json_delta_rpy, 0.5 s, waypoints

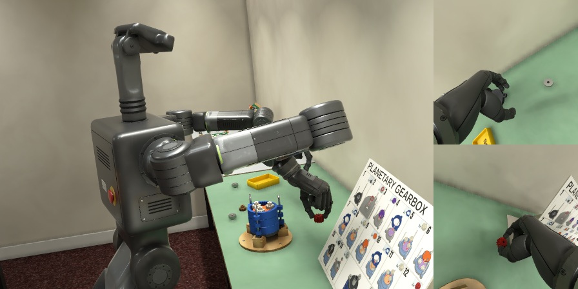R 443 -136 93, 3 -2 -100, 65 -76 3, 11, tips 15 29 124, 15 66 125, 7 44 67, -10 41 59, -21 41 54. L 622 209 105, -1 -1 -100, -97 23 0, 51, tips 15 -14 124, 24 -79 125, 6 -81 125, -10 -41 66, -22 -39 59. Base. Camera -279 -1111 628, 40 88 -24, 89 -44 -12

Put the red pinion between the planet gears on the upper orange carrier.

{"right": {"position": {"x": -80.8, "y": 81.3, "z": 61.8}, "rotation": {"roll": -0.2, "pitch": 0.4, "yaw": 3.0}, "grip": 0.00, "thumb": {"thumb_x": 0.9, "thumb_y": 6.3, "thumb_z": -1.0}, "index": {"index_x": 0.7, "index_y": -6.0, "index_z": -1.3}, "middle": {"middle_x": -0.1, "middle_y": 0.0, "middle_z": -0.1}, "ring": {"ring_x": -0.2, "ring_y": -0.6, "ring_z": 0.5}, "little": {"little_x": 0.3, "little_y": 0.0, "little_z": 0.0}}, "left": {"position": {"x": 81.8, "y": 73.6, "z": -14.2}, "rotation": {"roll": 0.2, "pitch": -0.5, "yaw": 25.4}, "grip": 0.50, "thumb": {"thumb_x": 0.0, "thumb_y": -0.5, "thumb_z": 0.0}, "index": {"index_x": 0.0, "index_y": 1.6, "index_z": 0.0}, "middle": {"middle_x": 0.0, "middle_y": 2.5, "middle_z": 0.0}, "ring": {"ring_x": 0.1, "ring_y": 0.3, "ring_z": -0.8}, "little": {"little_x": 0.2, "little_y": -0.1, "little_z": 0.0}}, "base": {"forward": 0.0, "left": 0.1, "turn_left": 0.0}}
